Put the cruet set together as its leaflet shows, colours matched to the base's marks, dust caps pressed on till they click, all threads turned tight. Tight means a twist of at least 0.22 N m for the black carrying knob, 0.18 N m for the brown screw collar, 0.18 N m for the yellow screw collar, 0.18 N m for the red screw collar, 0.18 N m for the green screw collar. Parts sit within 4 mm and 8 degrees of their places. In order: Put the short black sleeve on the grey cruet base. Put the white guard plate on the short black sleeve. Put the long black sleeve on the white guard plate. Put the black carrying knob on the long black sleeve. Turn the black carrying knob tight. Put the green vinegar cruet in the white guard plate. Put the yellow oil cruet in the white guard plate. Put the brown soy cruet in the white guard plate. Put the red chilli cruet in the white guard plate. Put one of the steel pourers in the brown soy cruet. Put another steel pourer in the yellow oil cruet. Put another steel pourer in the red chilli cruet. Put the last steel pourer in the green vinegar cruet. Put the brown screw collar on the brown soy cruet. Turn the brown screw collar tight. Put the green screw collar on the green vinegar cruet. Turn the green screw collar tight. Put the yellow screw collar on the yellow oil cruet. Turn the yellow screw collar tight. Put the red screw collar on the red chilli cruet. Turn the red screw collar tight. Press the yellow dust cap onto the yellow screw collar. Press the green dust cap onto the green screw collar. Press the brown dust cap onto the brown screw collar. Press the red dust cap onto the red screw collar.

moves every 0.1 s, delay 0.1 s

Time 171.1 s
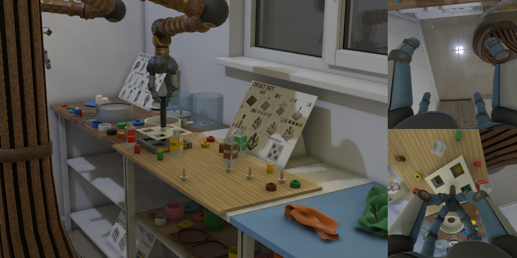C514 R470618836500600500423500563031t500475678i525499678m500526677r475499678e517524746 L308595920500600500595500468195t500610679i610500679m500390679r390500679e411532913

R499499499501549500500
R499499499501550500500e491525492
R499499499501551500500
R499499499501551500500e487527494
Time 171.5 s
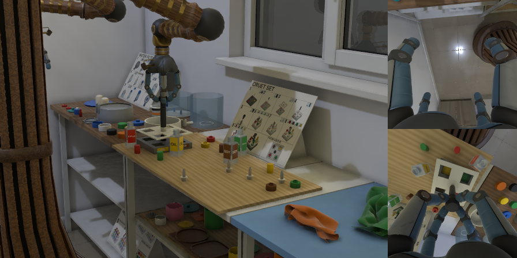C514 R469618836500600500498500600031t500475678i525500678m500526677r475499678e513535742 L308595920500600500595500468195t500610679i610500679m500390679r390500679e411532912

R499499499500551500500t500510495i486501493m501488494r513501494
R499499499500552500500e484528495
R499499499501552499500
R499499499501551499500e481528496
